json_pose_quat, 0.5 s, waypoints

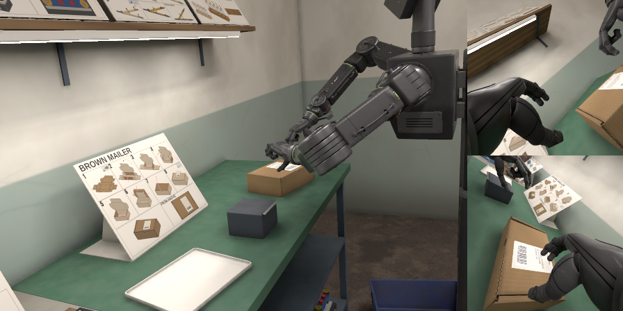R 511 -139 131, 5 21 -98, 61 77 19, 54, tips 10 6 105, 22 72 105, 4 73 105, -8 34 55, -18 32 50. L 492 127 152, 67 -28 -69, -62 30 -72, 53, tips 13 -7 104, 20 -72 105, 5 -72 105, -8 -34 55, -18 -33 50. Base. Camera -94 1362 517, 50 -83 -24, -86 -49 -9
{"right": {"position": [0.511, -0.139, 0.131], "rotation": [0.012, -0.324, -0.940, -0.106], "gripper": 0.054, "thumb": [0.010, 0.006, 0.105], "index": [0.022, 0.072, 0.105], "middle": [0.004, 0.073, 0.105], "ring": [-0.008, 0.034, 0.055], "little": [-0.018, 0.032, 0.050]}, "left": {"position": [0.492, 0.127, 0.152], "rotation": [0.225, -0.493, 0.775, -0.324], "gripper": 0.053, "thumb": [0.013, -0.007, 0.104], "index": [0.020, -0.072, 0.105], "middle": [0.005, -0.072, 0.105], "ring": [-0.008, -0.034, 0.055], "little": [-0.018, -0.033, 0.050]}, "base": [0.000, 0.000, 0.000]}

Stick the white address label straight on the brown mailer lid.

{"right": {"position": [0.439, -0.205, 0.150], "rotation": [0.015, -0.324, -0.940, -0.104], "gripper": 0.053, "thumb": [0.011, 0.006, 0.105], "index": [0.020, 0.072, 0.106], "middle": [0.005, 0.072, 0.105], "ring": [-0.008, 0.033, 0.056], "little": [-0.018, 0.033, 0.049]}, "left": {"position": [0.492, 0.126, 0.152], "little": [-0.018, -0.033, 0.049]}}
